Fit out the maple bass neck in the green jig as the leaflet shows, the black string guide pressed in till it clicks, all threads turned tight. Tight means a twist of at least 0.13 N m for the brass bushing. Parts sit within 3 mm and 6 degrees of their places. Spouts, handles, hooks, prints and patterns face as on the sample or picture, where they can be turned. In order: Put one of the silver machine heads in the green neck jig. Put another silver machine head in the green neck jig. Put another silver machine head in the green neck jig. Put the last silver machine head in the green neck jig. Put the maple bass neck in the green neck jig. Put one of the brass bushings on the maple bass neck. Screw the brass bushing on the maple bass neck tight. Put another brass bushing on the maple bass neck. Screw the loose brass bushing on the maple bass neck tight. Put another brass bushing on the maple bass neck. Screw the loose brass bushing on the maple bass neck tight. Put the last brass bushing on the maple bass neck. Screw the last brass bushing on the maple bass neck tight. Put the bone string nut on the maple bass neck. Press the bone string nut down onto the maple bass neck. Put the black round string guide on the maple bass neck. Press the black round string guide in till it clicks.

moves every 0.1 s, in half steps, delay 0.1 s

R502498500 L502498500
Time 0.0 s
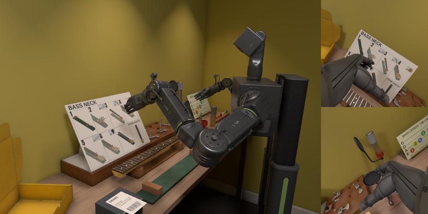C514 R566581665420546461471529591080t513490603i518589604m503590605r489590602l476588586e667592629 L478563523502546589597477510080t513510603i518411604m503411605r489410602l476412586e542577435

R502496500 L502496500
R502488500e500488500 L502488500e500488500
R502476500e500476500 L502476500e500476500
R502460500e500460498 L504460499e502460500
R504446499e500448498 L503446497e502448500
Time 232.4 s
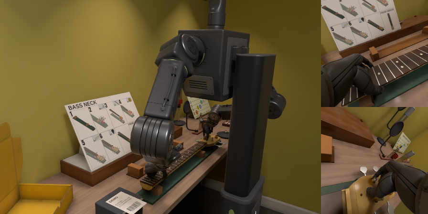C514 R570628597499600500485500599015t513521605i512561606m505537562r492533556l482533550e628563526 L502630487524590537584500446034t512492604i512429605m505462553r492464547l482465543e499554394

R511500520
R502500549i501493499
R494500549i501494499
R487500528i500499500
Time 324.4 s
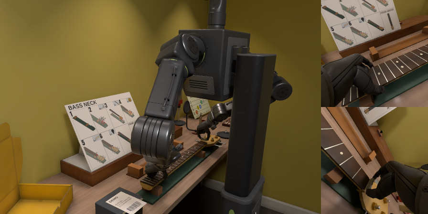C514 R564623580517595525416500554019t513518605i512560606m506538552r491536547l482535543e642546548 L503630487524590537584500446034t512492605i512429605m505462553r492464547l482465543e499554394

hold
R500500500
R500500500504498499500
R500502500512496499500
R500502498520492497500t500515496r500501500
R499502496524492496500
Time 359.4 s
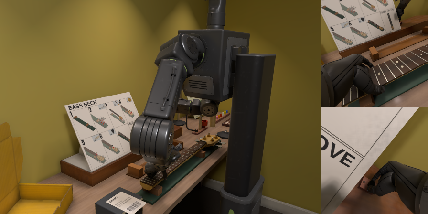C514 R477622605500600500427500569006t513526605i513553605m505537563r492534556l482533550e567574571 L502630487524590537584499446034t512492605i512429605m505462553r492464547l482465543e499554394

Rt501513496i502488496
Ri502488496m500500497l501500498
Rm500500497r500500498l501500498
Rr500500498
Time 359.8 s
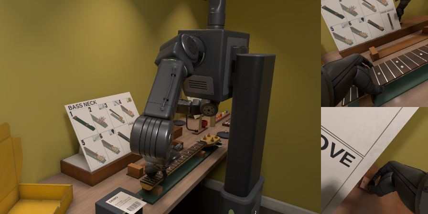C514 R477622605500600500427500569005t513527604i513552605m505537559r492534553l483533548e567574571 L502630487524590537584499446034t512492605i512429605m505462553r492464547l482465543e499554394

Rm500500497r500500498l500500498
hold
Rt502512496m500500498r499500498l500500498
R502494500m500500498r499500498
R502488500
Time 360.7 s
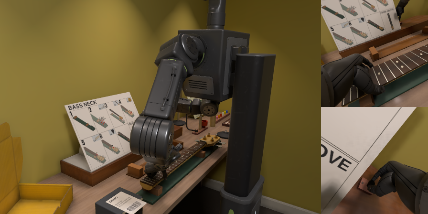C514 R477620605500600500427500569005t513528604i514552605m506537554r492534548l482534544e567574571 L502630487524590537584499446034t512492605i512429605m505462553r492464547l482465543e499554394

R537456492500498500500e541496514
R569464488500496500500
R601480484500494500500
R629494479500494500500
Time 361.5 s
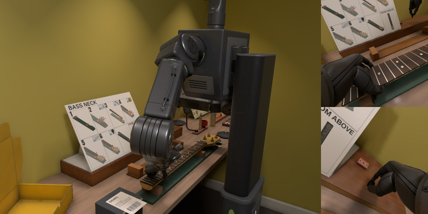C514 R503614600499600501424499565005t513528604i514552605m506537553r492534548l482534544e593572572 L502630487524590537584499446034t512492605i513429605m505462553r492464547l482465543e499554394

R654512473498492499500
R654512473500490498500
R654514473500490500500
R654514473500490500500
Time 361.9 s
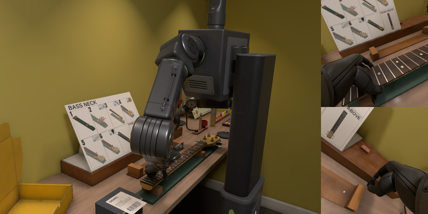C514 R527615596499600500422499562005t513528604i514552605m506537553r492534548l482534544e616563570 L502630487524590537584499446034t512492605i512429605m505462553r492464547l482465543e499554394

R654516473500492500500e617390474
R654516471500492498500e603390467
R646518473500492498500
R634520476500492498500
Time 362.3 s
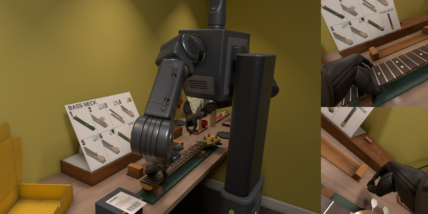C514 R550618592499600500419499558005t513528604i514552605m506537553r492534548l482534544e636547566 L503630487524590537584499446034t512492605i512429605m505462553r492464547l482465543e499554394

R610524480
R583528485500496498500
R553526490
R528518495
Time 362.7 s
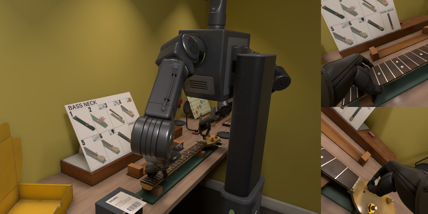C514 R566621589499600500417499556005t513528604i514552605m506537553r492534548l482534544e645536560 L503630487524590537584500446034t512492605i512429605m505462553r492464547l482465543e499554394

hold
hold
hold
hold
hold
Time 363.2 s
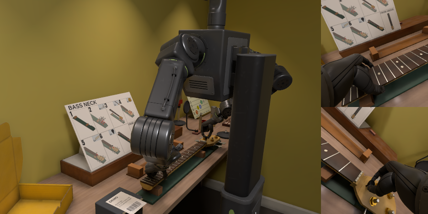C514 R569623589500600500417500555005t513528604i514552605m506537553r492534548l482534544e646535558 L503630487524590537584500446034t512492605i512429605m505462553r492464547l482465543e499554394

hold
R498500500
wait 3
R500502500
R500504500
R500508500
R500510500
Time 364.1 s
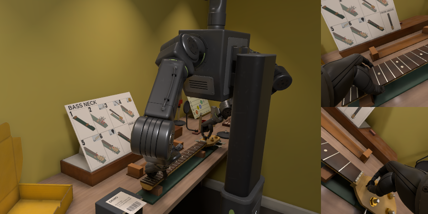C514 R569624589500600500417500555005t513528604i514552605m506537553r492534548l482534544e645535558 L503630487524590537584500446034t512492605i512429605m505462553r492464547l482465543e499554394

R500512500
R500512500500498498500
R500512500
R500512500
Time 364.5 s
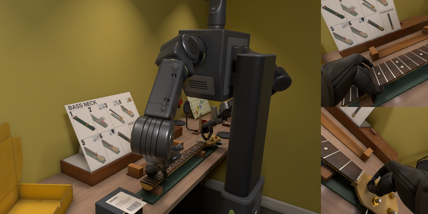C514 R569625589500600500417500555005t513528604i514552605m506537553r492534548l482534544e645536558 L503630487524590537584500446034t512492605i512429605m505462553r492464547l482465543e499554394

R500512500
hold
R500506498
hold
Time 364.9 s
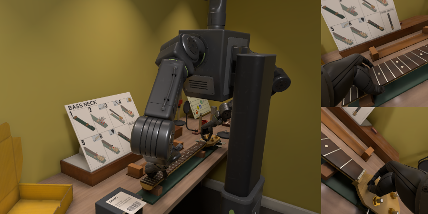C514 R569627589501600500416501555005t513528604i514552605m506537553r492534548l482534544e644538559 L503630487524590537584500446034t512492605i512429605m505462553r492464547l482465543e499554394

hold
hold
Rt501506498i500494498
Rt500499500i500499500
Ri500501500
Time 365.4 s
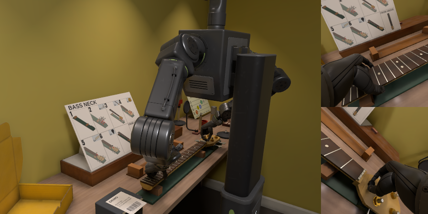C514 R569627589501600500416501555005t513527604i513552605m506537553r492534548l482534544e644538559 L503630487524590537584500446034t512492605i512429605m505462553r492464547l482465543e499554394

Rt500499500i501502500
Rt500498500i500502500
Rt500497500i500503500
hold
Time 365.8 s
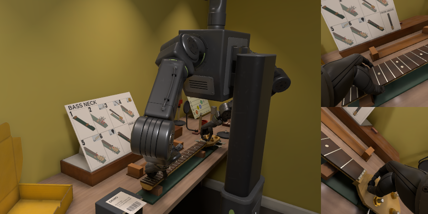C514 R569627588501600500416501555008t513526604i514554605m506537553r492534548l482534544e644538559 L503630487524590537584500446034t512492605i512429605m505462553r492464547l482465543e499554394

Rt500497500m500499504r500500503l500500502
R500496500m500499506r500499503l500499503
R500490500t500498500m500499506r500499503
R500484500502500501500i500501500m500500505r500500504l500499504
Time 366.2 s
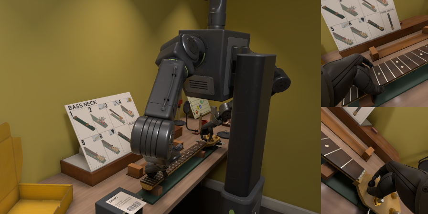C514 R569627589501600500416501555012t513522604i513557605m506536557r492534550l482533545e644538559 L503630487524590537584500446034t512492605i512429605m505462553r492464547l482465543e499554394

R500480500l500500503
R500482500i499501500r500501503
Rm500501501r500500502 Lt502486499
R500494500l500500501
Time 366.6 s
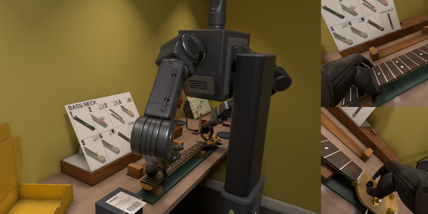C514 R569625589500600500416500555013t513521604i513558605m506536561r492534554l482533549e645536558 L503630487524590537584500446034t512492605i512429605m505462553r492464547l482465543e499554394

hold
Rt500504500i500496500
hold
Rt500504500i500496500
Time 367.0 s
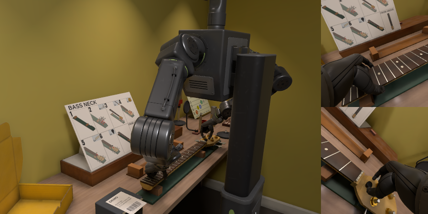C514 R569624589500600501416500555011t513523604i513557605m506537562r492534556l482533550e645536558 L503630487524590537584500446034t512492605i512429605m505462553r492464547l482465543e499554394

Rt500503500i501496500
Rt500503500i501496500
Rt499503500i500496500
Rt500503500i500496500
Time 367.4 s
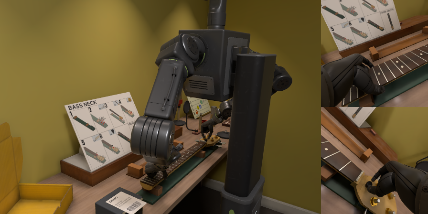C514 R569624589500600501416500555006t513526604i513552605m506537562r492534556l482533550e645536558 L503630487524590537584500446034t512492605i512429605m505462553r492464547l482465543e499554394

Rt500503500i500496500
Rt500504500i500495500
Ri501495500
Rt500504500i501495500
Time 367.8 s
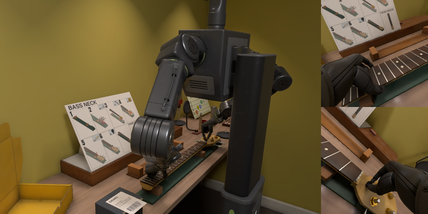C514 R569624589500600501416500555000t513530604i513547606m506537562r492534556l482533550e645536558 L503630487524590537584500446034t512492605i512429605m505462553r492464547l482465543e499554394

Rt500504500i501496499
R500502500t500504500
R500504500t500504500
R500508500t500504499i500495499
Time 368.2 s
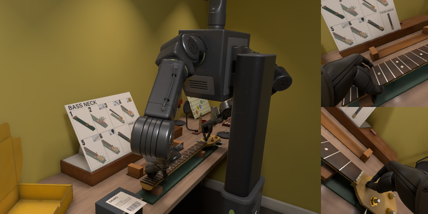C514 R569624589500600501416500555000t513533605i514544605m506537562r492534556l482533550e645536558 L503630487524590537584500446034t512492605i512429605m505462553r492464547l482465543e499554394

R500510500t500503498m500500498r500500498l501501498
R500510500t501504498i501493498m500500497l501500498
R500512500t501507498i502491497r500500497
R500512500t501509497i502490496m500500497l500500498
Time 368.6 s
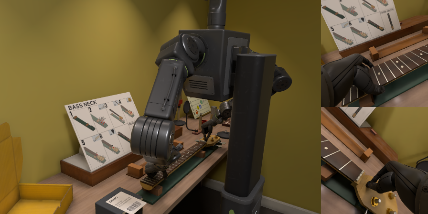C514 R569625589500600501416499555000t513533604i514542605m506537560r492534554l482533548e645537558 L503630487524590537584500446034t512492605i512429605m505462553r492464547l482465543e499554394

Rt501508498i502492497
Ri501492497r500501499l500501499
hold
Rt501508497
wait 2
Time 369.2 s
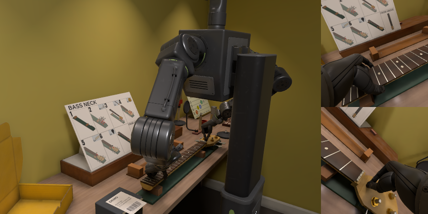C514 R568625588500600501416499555000t512534604i515541605m506537558r492534552l482534547e645537558 L503630487524590537584500446034t513492605i513429606m505462553r492464547l482465543e499554394

R502508501
R502506501t502509497i501492497r500500499
R502500501t502510497m500500499l500500499
R502496501t502508497i501493497
R500494502t502503499i500498499m500500501r499500500l500500501
Rt501493500i499509501m500500504r500500502l500499502
Rt501488500i498519502m500500505r500500504l500499503
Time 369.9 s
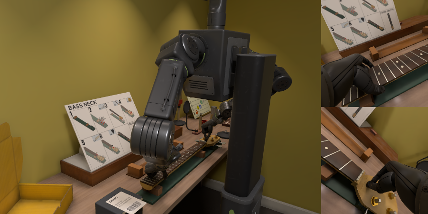C514 R569625589500600501416500555000t512533604i515541605m506537557r492534551l482534546e645536558 L503630487524590537584500446034t513492605i513429606m505462553r492464547l482465543e499554394

Rt500489500i497520501
Rt500492500i499511499
Rr500500501l500500501
hold
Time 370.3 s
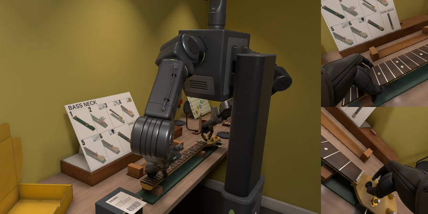C514 R569624589500600501416500555013t512521605i512558606m506537562r492534555l482533549e645536558 L503630487524590537584500446034t512492605i512429605m505462553r492464547l482465543e499554394

hold
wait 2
R500506500
R500512500
R498516500
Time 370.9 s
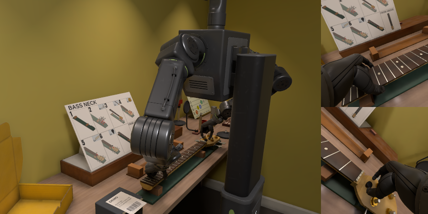C514 R569625589500600501416500555015t513520604i513558606m506537562r492534555l482533550e645536558 L503630487524590537584500446034t512492605i512429605m505462553r492464547l482465543e499554394

R498518500
R499514502
R500512500
hold
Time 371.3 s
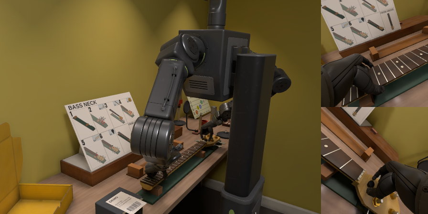C514 R568627589500600501416500555015t513520604i513558606m506537562r492534555l482533550e644538558 L503630487524590537584500446034t512492605i512429605m505462553r492464547l482465543e499554394

hold
hold
Rt500503500i500496500
Rt500505500i500494500
Rt500505500i500494500
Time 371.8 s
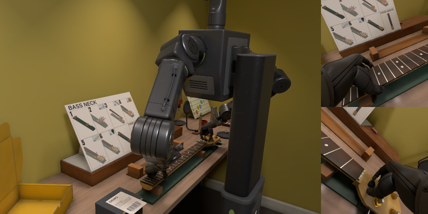C514 R568628589500600501416500555015t513520604i513558606m506537562r492534555l482533550e644539557 L503630487524590537584500446034t512492605i512429605m505462553r492464547l482465543e499554394

Rt500504500i500494500
Rt500504500i501494500
Rt500502500i501496499
Rt500507498i501491497m500500499r500500499l501500499
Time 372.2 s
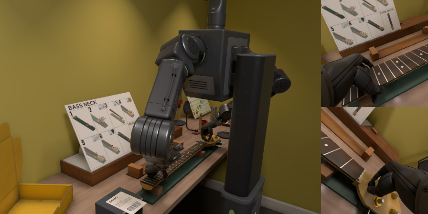C514 R568628589500600501416500555007t513525605i513552606m506537562r492534555l482533550e644539557 L503630487524590537584500446034t512492605i512429605m505462553r492464547l482465543e499554394

Rt501512496i502487495m500500497r500500497l501500498
Rt501513496i502486495
Rt502514496i503485495m500500497l501500498
Rt501514496m500500497r500500498l500500498
Rr500500498
Rm500500497r500500498l500500498
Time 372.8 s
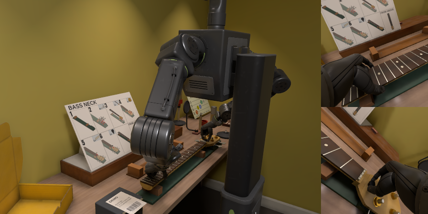C514 R568628589500600501416500555005t513526604i514551606m506537558r492534552l483533547e644539557 L503630487524590537584500446034t512492605i512429605m505462553r492464547l482465543e499554394

hold
Rm500500498r500500498l500501498
Rm500500498r500500498
hold
R500498500
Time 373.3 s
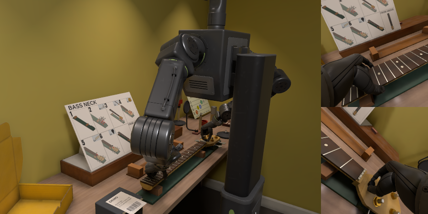C514 R568628589500600501416500555005t513526604i514551606m506537555r492534550l482533544e644539557 L503630487524590537584500446034t512492605i512429605m505462553r492464547l482465543e499554394

Rt502514496m500501499r499501499l500501499
hold
R500498500
hold
Rr500501499
hold
hold
hold
R500496500
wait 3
R500498498t501507498i500492497
R500500498t500501500i500501500
Rt500499500
Rt500498500i500501500
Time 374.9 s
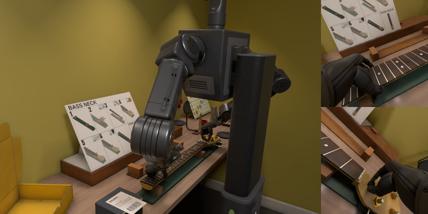C514 R569628589500600501416500555007t513525605i514552606m506538553r491536547l482535543e644538557 L503630487524590537584500446034t512492605i512429605m505462553r492464547l482465543e499554394

Rt500498500i500502500
Rt500497500i500502500
Rt500494500i500507500m500499503r500500502l500500502
Rt500496499i499505499m500498506r500499503l500499503
Rm500498506r500498504l500498505
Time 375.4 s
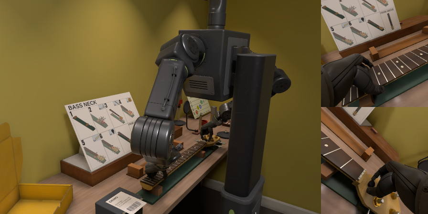C514 R568628589500600501416500555015t513520605i514557606m506537555r491535548l482535544e644539557 L503630487524590537584500446034t512492605i512429606m505462553r492464547l482465543e499554394

Rm499500505r500499505
Rm499500504r500500503l500500502 L500500500t502489499i501511499
Rr500501503l501500501 Lt500496500i500504500
Rt500500501m500500502r500500502l501500501 Lt500501500i500499500
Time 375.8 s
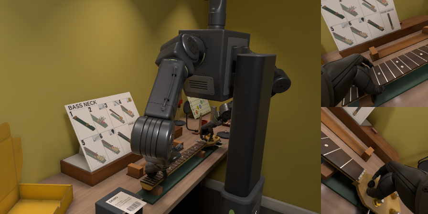C514 R569628589500600501416500555016t513519604i513560605m505536561r492534553l482533548e644539557 L503630487524590537584500446034t512493605i512429605m505462553r492464547l482465543e499554394

Lt500501500i500499500
Rl500500501 Lt500502500i500498500
Rl500500501 Lt500502500i500498500
Rr500500501 Lt500506500i500494500m500500501r500500501l500500501
Lt500508500i500492500m500501505r500501504
Lr500501503l501502504
Lm500500505r500501506l500501503
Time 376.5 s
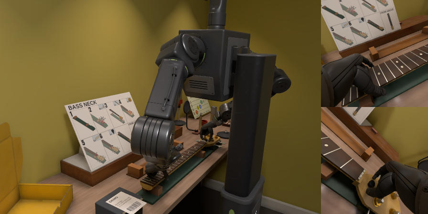C514 R569628589500600501416500555016t513519605i513560605m505536562r492534555l482533550e644539557 L503630487524590537584500446045t512499605i512421606m505462554r492465549l481465543e499554394

R500496500 L500498500t501501500m500500505r500501504l501501505
R500482500 L500484500r500501504
R500462500 L500468500m500501503r500500502l501501502
R500440502496502501500e517464494 L498450499l500500501
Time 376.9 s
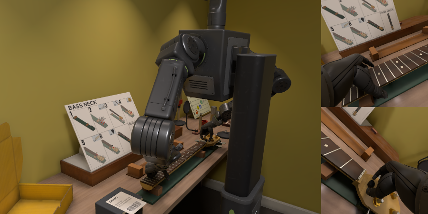C514 R569627589500600501416500555016t513519605i513560605m505536562r492534556l482533550e644538558 L503629487524590537584500446050t513503605i512418605m505463561r492466554l482467549e499554394

R501426506493502504500t500497500i500502500e521480451 L496436499t500503500i501497500m500500501l500500501
R507422511482502511500t500492500i500508500e519498421 L488424495504500499500t500508498i501493498
R512422515472500518500t500486500i500513500e512510418 L479418489507500496500
R513424519463498524500t500483500i500517500e507508440 L464412482511500493500
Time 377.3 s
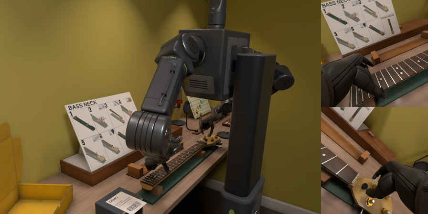C514 R569618590499600497417500556020t513517605i513562605m505536562r492534556l482533550e647534553 L502621487524590537584500446055t513506604i513414605m505464562r492466555l482467550e496549392

R514424521458498529500t500482500i500518500e504502468 L458410480513500493500t500502500
R512426524455498532500t500483498i500517498e497510482 L459420484513500493500
R511428526455500532500i500510498e492522486 L468436490511500493500
R511434526457500532500e484538488 L480460495
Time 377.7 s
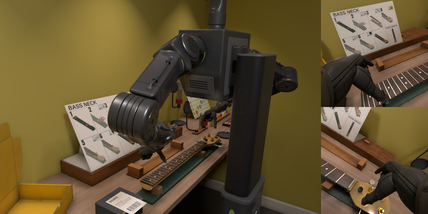C514 R571606592487596477417502555053t513495605i513585605m505536562r492534556l482533550e648535546 L497607484527587542584500446059t513511603i513415605m505463562r492466555l482467550e487537388

R510440522462500528500e481542490
R508458514472500520500e484534494 L496492499502500500500
R504474507
hold
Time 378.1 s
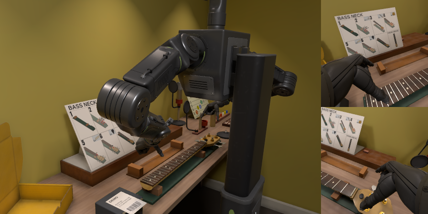C514 R572597595473587458417500555060t513490603i513588604m505536562r492534556l482533550e646541544 L494602484529585544584500446059t513511603i513415605m505463562r492466555l482467550e483532388

L500500498
hold
hold
hold
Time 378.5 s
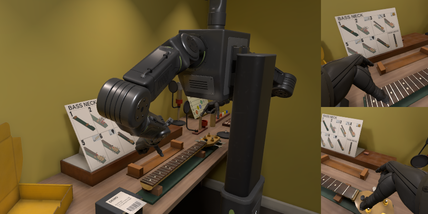C514 R573595595471585455417501555060t513490603i513588604m505536562r492534556l482533550e645542544 L494602484529585544584500446059t513511603i513415605m505463562r492466555l482467550e483531387

hold
hold
hold
hold
